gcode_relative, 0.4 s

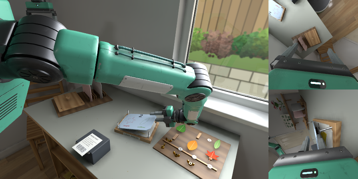R 460 -567 85, 40 87 -31, -13 -28 -95, 28. L 606 19 541, 0 0 -100, 0 100 0, 110. Base. Camera -252 -444 614, 90 -1 -45, -1 -100 1

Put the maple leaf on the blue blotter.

T1 G91 G1 X0.1 Y0.5 Z-6.0 A-4.8 B2.0 C-0.1 S28.0
